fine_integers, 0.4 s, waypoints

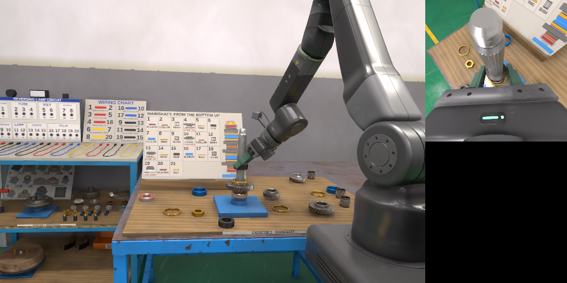R 533 208 173, 43 57 -70, 80 -60 0, 47. Base. Camera -460 409 403, 98 -10 -16, -10 -99 3
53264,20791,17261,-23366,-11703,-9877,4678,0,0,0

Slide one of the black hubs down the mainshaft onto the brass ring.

53200,20754,13422,-23342,-11725,-9873,3468,2,0,0
